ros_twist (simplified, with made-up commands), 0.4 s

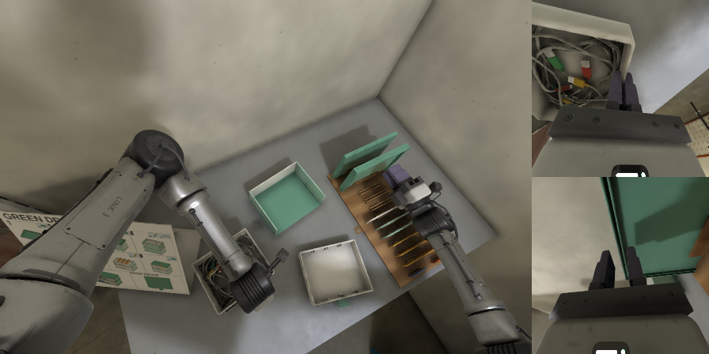R 623 -250 162, 72 69 0, 0 0 -100, 22. L 207 43 97, 0 -1 -100, -61 -79 0, 3. Base. Head 17 66. Camera 217 18 815, 39 12 -91, 30 -95 0

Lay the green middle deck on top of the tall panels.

right_twist: {linear: {x: 0.050, y: 0.047, z: 0.001}, angular: {x: 0.00, y: 0.00, z: 0.00}}
right_gripper: {position: 0.022}
left_twist: {linear: {x: 0.000, y: 0.000, z: 0.000}, angular: {x: 0.00, y: 0.00, z: 0.00}}
left_gripper: {position: 0.000}
cmd_vel: {linear: {x: 0.000, y: 0.000}, angular: {z: 0.000}}
head: {pan: 0.00, tilt: 0.00}
